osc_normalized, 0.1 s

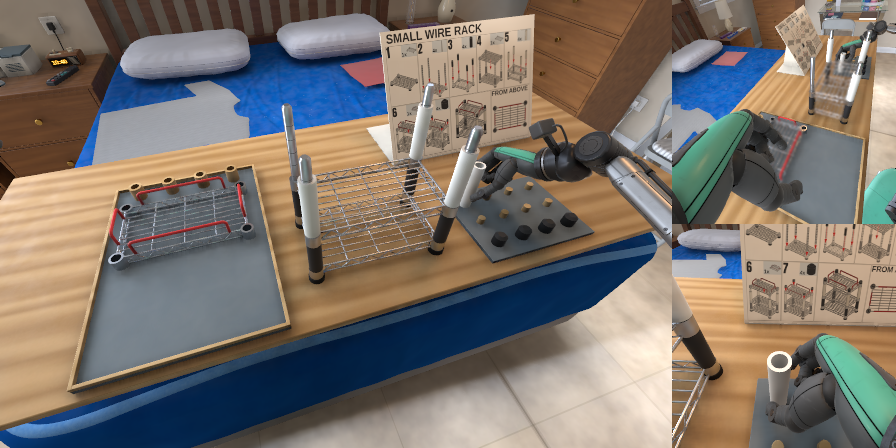R 677 -222 245, -5 55 -83, 100 9 1, 24, tips 15 20 124, 15 74 126, 6 44 74, -10 40 66, -21 39 60. L 383 434 499, -20 -43 -88, -91 42 0, 27, tips 15 -17 124, 15 -76 125, 7 -44 74, -10 -40 66, -21 -40 59. Base. Head 6 39. Camera 145 9 682, 68 8 -73, 10 -100 -1

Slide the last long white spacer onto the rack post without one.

[0.000, 0.000, 0.000, 0.000, 0.000, 0.000, 0.62, 0.001, 0.022, 0.000, 0.000, -0.018, 0.000, 0.000, 0.000, 0.000, 0.000, 0.000, 0.000, 0.000, 0.000, 0.000, 0.000, 0.000, 0.000, 0.000, 0.000, 0.000, 0.42, 0.000, 0.000, 0.000, 0.000, 0.000, 0.000, 0.000, 0.000, 0.000, 0.000, 0.000, 0.000, 0.000, 0.000, 0.000, 0.000, 0.000, 0.000, 0.000, 0.000]
